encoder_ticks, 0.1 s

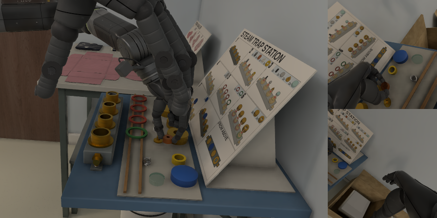R joints 106 60 -55 99 -101 104 -146, 473 -341 283, 0 0 -100, 100 0 0, 96, tips 15 -12 123, 21 106 124, 4 106 125, -13 107 122, -28 104 102. L joints 101 20 -97 81 73 -56 41, 602 4 39, 0 0 -100, -89 46 0, 9, tips 15 -29 124, 16 -62 125, 7 -43 71, -10 -40 62, -21 -39 56. Torso joints 247. Base. Camera 478 -603 386, 15 90 -41, 99 -12 11
3254,2735,1426,3177,904,3233,383,96,15,-12,123,21,106,124,4,106,125,-13,107,122,-28,104,102,3196,2280,940,2970,2882,1415,2513,9,15,-29,124,16,-62,125,7,-43,71,-10,-40,62,-21,-39,56,247,0,0,2048

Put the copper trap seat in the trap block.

3253,2736,1425,3178,904,3233,383,96,15,-12,123,21,106,124,4,106,125,-13,107,122,-28,104,102,3232,2370,940,3107,2878,1387,2560,0,16,-39,122,16,-52,123,7,-43,68,-10,-40,60,-21,-39,54,247,0,0,2048
